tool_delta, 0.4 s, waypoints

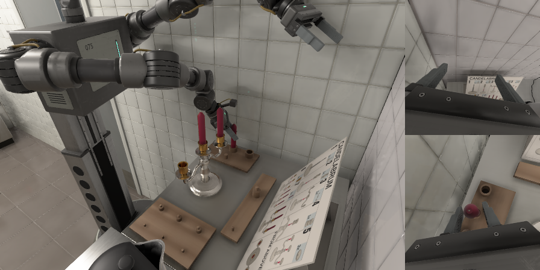R 108 537 822, 57 82 -1, -2 0 -100, 44. L 316 136 626, 58 53 -62, -72 -2 -70, 110. Camera 1507, -3 54 84, 100 5 0

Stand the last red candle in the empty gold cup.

R500500500500500500456 L500500500
